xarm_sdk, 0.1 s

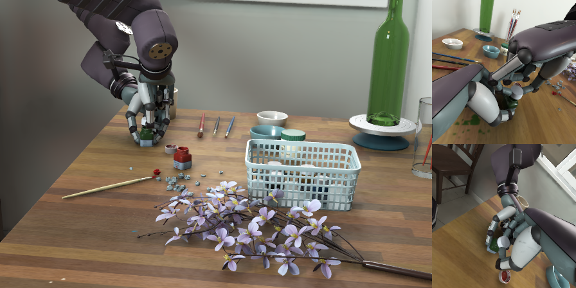R 649 -192 43, 1 8 -100, 16 98 8, 11, tips 13 23 122, 16 60 122, 7 37 66, -9 36 58, -23 35 52. L 657 -187 16, -7 -77 -63, -100 9 0, 13, tips 13 -15 139, 15 -50 142, 7 -37 66, -9 -36 58, -23 -36 52. Camera 450 -1666 473, 22 93 -30, 97 -22 4
right.set_servo_cartesian([649.0, -192.0, 43.4, 175.6, 0.1, 171.0])
right.set_gripper_position(78)
right.move_thumb(13.0, 23.2, 121.7)
right.move_index(16.1, 60.3, 122.0)
right.move_middle(6.8, 37.2, 65.7)
right.move_ring(-8.8, 36.5, 57.6)
right.move_little(-23.4, 35.5, 52.0)
left.set_servo_cartesian([656.6, -186.9, 15.5, -179.9, -50.9, -95.1])
left.set_gripper_position(100)
left.move_thumb(13.0, -15.1, 138.8)
left.move_index(15.3, -49.7, 142.2)
left.move_middle(7.4, -37.3, 65.8)
left.move_ring(-9.0, -36.4, 57.5)
left.move_little(-23.2, -35.9, 52.2)

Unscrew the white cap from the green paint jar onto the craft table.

right.set_servo_cartesian([643.9, -209.6, 56.2, 175.6, 0.0, 166.5])
right.set_gripper_position(0)
right.move_thumb(13.0, 28.9, 119.5)
right.move_index(17.8, 52.7, 118.6)
right.move_middle(6.8, 36.9, 66.5)
right.move_little(-23.4, 35.2, 52.6)
left.set_servo_cartesian([656.3, -187.0, 14.3, -179.9, -50.8, -95.0])
left.set_gripper_position(1)
left.move_thumb(15.1, -46.7, 130.2)
left.move_index(20.6, -18.8, 124.6)
left.move_middle(7.2, -36.6, 66.6)
left.move_ring(-9.0, -36.5, 57.5)
